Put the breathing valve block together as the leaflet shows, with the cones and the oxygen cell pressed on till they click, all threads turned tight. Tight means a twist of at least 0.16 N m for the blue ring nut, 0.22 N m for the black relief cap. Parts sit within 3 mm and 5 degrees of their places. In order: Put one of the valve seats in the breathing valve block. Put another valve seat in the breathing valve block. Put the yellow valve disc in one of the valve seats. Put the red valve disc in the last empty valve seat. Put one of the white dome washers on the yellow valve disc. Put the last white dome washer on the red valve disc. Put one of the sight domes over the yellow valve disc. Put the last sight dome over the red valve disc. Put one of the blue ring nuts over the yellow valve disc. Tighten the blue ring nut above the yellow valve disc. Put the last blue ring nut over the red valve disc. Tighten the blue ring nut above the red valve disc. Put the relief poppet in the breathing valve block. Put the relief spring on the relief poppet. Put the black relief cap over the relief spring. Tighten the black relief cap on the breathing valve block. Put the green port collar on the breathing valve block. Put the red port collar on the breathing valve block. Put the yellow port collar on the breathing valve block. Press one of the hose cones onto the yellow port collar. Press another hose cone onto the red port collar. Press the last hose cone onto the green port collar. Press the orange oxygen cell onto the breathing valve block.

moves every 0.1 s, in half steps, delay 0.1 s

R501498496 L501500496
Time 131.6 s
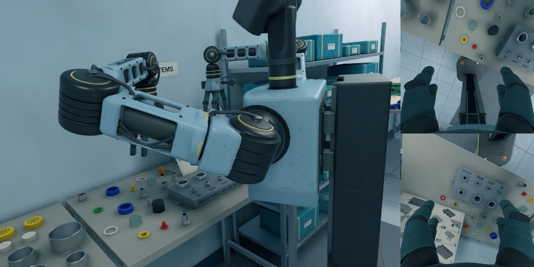C515 R515554533500600500457500410112t519434631i519566631m481566631r481434631e592504525 L465557443500600500543500590111t519566631i519434631m481434631r481566631e457515368

R503498497
R506500503499500501500
R514504511497498503500
R523508519494494506500e524524507 L501498499
R530516526492490509500e534536508
R532524528489486511500e538548509
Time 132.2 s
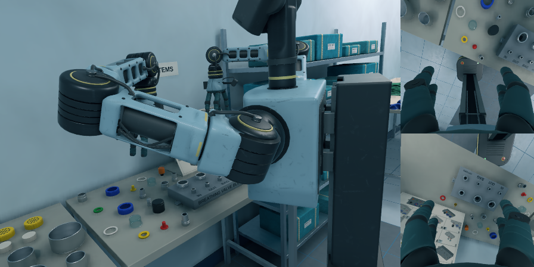C515 R518555536497600497459496409112t519434631i519566631m481566631r481434631e595508526 L465557443500600500543500590111t519566631i519434631m481434631r481566631e457515368

R532534525486482514500e540564514
R523544517485474516500e533578518
R511554505483464517500e520588522
R493564490485452519500e506596525
R474566472485442519500e485600530
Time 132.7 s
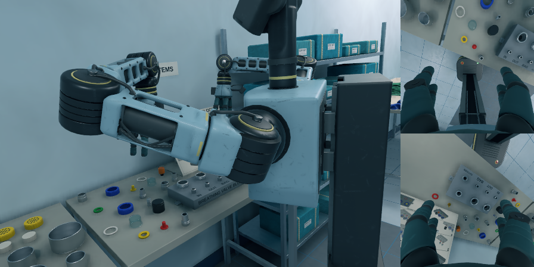C515 R522565539487598483480481404112t519434631i519566631m481566631r481434631e602524530 L465557444500600500543500590111t519566631i519434631m481434631r481566631e457515368

R453564454489432520500e462598533
R435556437493422518500e437592534
R422544425499414518500e418572532 Le500496500
R417530416506410517500e406550528 Le500498500
R417518414516408515500e396524524
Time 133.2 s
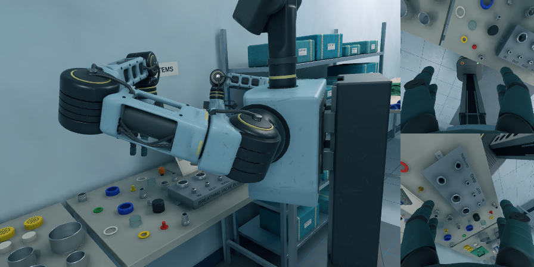C515 R509576528487595470536477410112t519434631i519566631m481566631r481434631e590542536 L465557444500600500543500590111t519566631i519434631m481434631r481566631e457515368

R422506416523408514500e393502519
R432498426527414509500e398480510 Le500502503
R445494439531422505500e408466503 Le500500503
R457490453531430502500e421460498
R467488465531442500500e431456494
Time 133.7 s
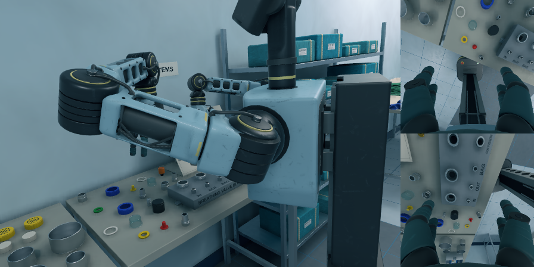C515 R495577513497599484584494446112t519434631i519566631m481566631r481434631e569538539 L465557443500600500543500590111t519566631i519434631m481434631r481566631e457515368

R476488476528452500500e446460492
R483488483523464500500e460464492
R490492490517476500500e477474495
hold
hold
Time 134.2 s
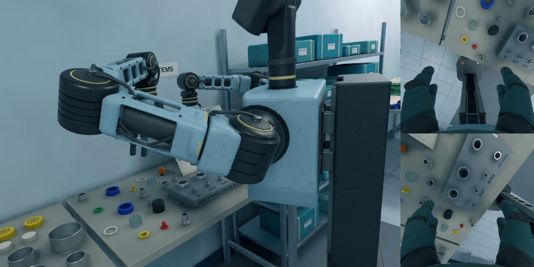C515 R491575511500600500595500469112t519434631i519566631m481566631r481434631e562532537 L465557443500600500543500590111t519566631i519434631m481434631r481566631e457515368

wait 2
R500498497
B500500499
B503500493
B508500482
B514499468
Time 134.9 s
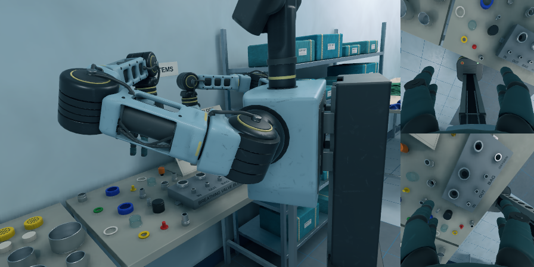C515 R492575511500600500595500468112t519434631i519566631m481566631r481434631e563531538 L465557445500600500544500590111t519566631i519434631m481434631r481566631e455515371

B520498456
R500500503 B525498445
B529498436
B531497429
B534496423
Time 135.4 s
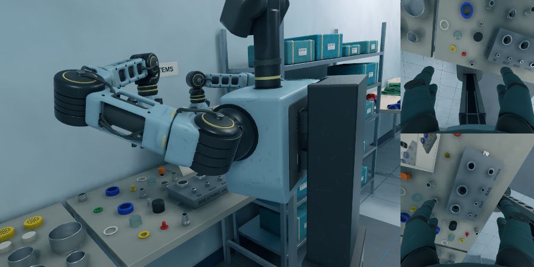C515 R501575530500600500587500451112t519434631i519566631m481566631r481434631e578531542 L463558469500600500560500580111t519566631i519434631m481434631r481566631e439515401

B535496420
B536496418
B535496420
B534496423
B532497428
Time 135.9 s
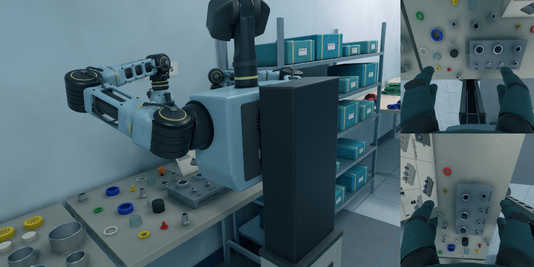C515 R523575553500600500569500428112t519434631i519566631m481566631r481434631e601531543 L469557505500600500580500560111t519566631i519434631m481434631r481566631e427515446

B529498435
B525498444
B520498455
B515499466
B509500479
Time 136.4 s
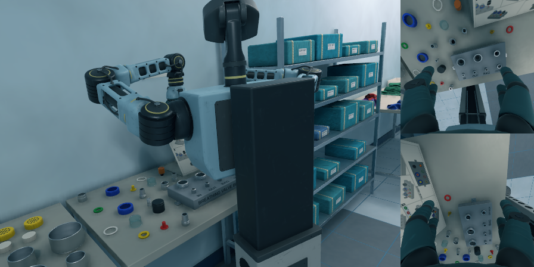C515 R543575565500600500553500415112t519434631i519566631m481566631r481434631e615531540 L480557529500600500591500542111t519566631i519434631m481434631r481566631e426515478

hold
hold
hold
hold
hold
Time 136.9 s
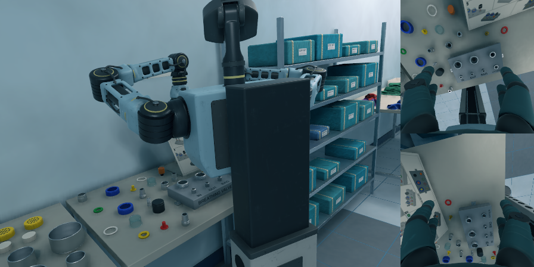C515 R545575565500600500551500414112t519434631i519566631m481566631r481434631e616531539 L482557531500600500592500540111t519566631i519434631m481434631r481566631e426515480

hold
hold
hold
L499502496t500499500i500501500m500501500r500499500
L491516494t500488500i500512500m500512500r500488500
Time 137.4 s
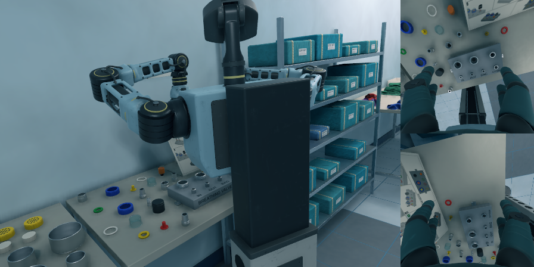C515 R545575566500600500551500414112t519434631i519566631m481566631r481434631e616531540 L482557532500600500592500540111t519566631i519434631m481434631r481566631e426515480

L483536495500498500500
L467566491500496500500t500489500i500511500m500511500r500489500
L456594488501492499500t500489500i500511500m500511500r500489500
L447612485501490499500t500489500i500511500m500511500r500489500
L445620485500488500500t500489500i500511500m500511500r500489500
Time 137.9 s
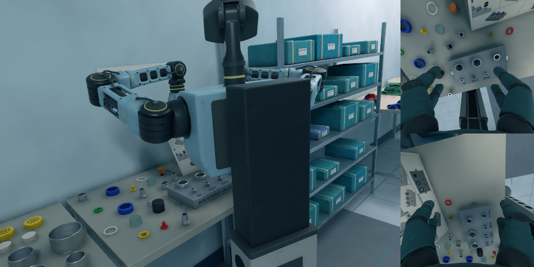C515 R545575566500600500551500414112t519434631i519566631m481566631r481434631e616531540 L476569531500600500591500542084t519550631i519449632m481449632r481551631e420522477

L445620485500488500500t500489500i500511500m500511500r500489500
L445620485500486500500t500489500i500511500m500511500r500489500
L445620485500486500500t500489500i500511500m500511500r500489500e471546469
L445620485500488500500t500495500i500509500m500509500r500490500
L445620485501490501500t500496500i500505500m500505500r500495500
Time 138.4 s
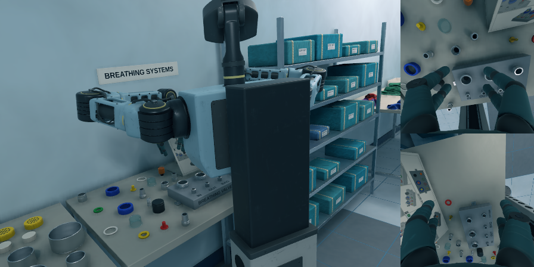C515 R545575566500600500551500414112t519434631i519566631m481566631r481434631e616532540 L465595528500600499586500551052t519533631i519464632m481464632r481536632e413532471

L446616487501490501500t500496499i500505499m500505499r500495499
L456594488t500487497i500517496m500517496r500484496
L467568491t500500499i500501500m500501500r500499500
L484536493t500503500
hold
